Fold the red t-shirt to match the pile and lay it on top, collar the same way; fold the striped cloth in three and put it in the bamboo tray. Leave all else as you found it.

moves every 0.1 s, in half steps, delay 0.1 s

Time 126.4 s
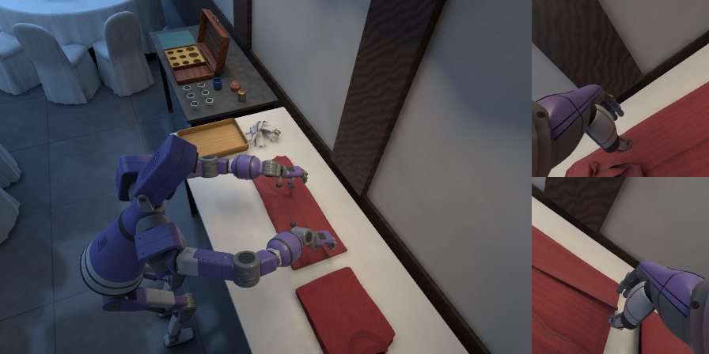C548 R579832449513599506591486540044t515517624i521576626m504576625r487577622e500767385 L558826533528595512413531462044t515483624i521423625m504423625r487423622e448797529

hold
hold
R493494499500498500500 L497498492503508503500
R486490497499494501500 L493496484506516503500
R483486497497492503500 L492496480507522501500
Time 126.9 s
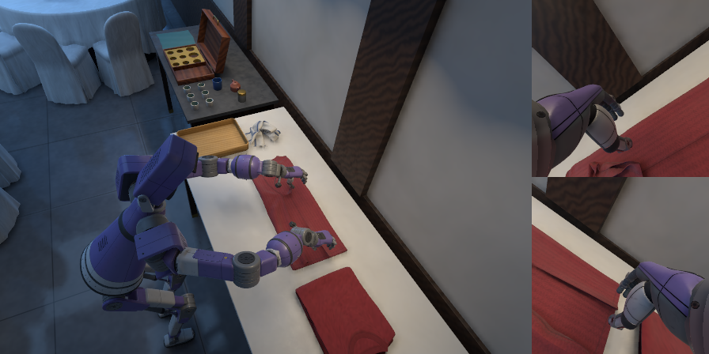C548 R578831449512599505590487542044t515517624i521576626m504576625r487577622e500766384 L557826532528595513410530468044t515483624i521423625m504423625r487423622e448797530

R482484496497492503500 L492498477507524501500
R480484494500490503500 L490498476508524503500
R477484494500490503500 L489496475508526503500
R475480494497490503500 L489494472508530503500
R473480496497488503500 L489496472510530504500
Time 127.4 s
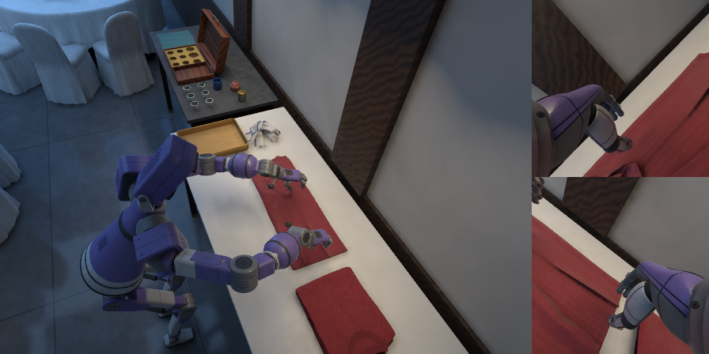C548 R572827448509599505586490550044t515517624i521576626m504576625r487577622e498762378 L554825525529595513405530494044t515483624i521423625m504423625r487423622e445798534

R475480494499488504500 L489496472510532504500
R475480494499488504500 L489494469510532504500
R473480493497488503500 L489494469510532504500e496486510
R472478494496488504500 L486494469510534504500e499484510
R472480494497488506500 L486494469510534504500
